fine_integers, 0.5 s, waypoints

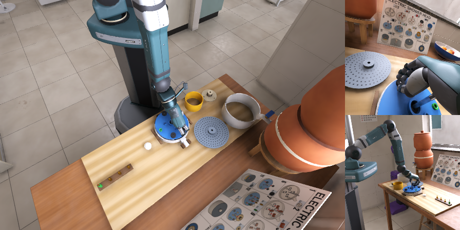R 380 406 72, -14 33 -93, 92 39 0, 14, tips 7 33 123, 25 58 124, 5 65 125. Base. Camera 732 419 748, -51 -10 -86, -23 97 2
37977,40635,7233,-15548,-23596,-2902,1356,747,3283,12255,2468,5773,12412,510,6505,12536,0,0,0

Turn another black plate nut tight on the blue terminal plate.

38122,40445,7032,-15609,-23576,-2834,1461,932,3037,12310,2444,5849,12348,437,6578,12512,0,0,1
